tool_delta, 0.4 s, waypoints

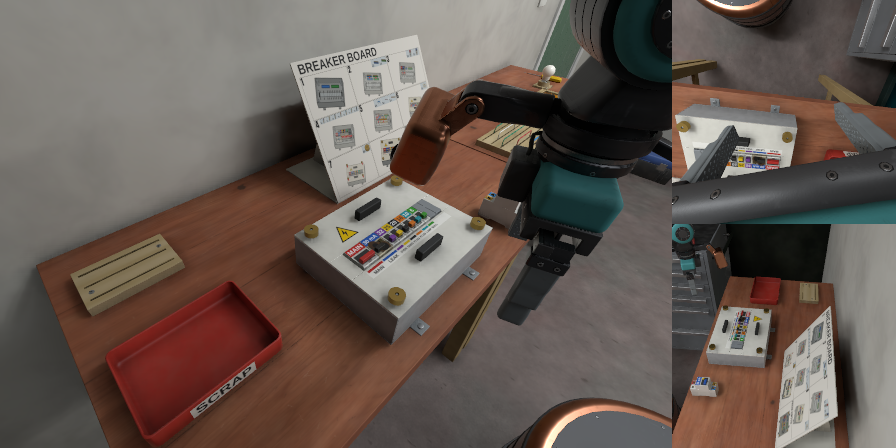R 188 243 225, 0 100 0, -43 0 -90, 110. Base. Camera 460, 2 66 75, 100 -3 0

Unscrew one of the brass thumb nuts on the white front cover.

R497500502500500500500 B592500501
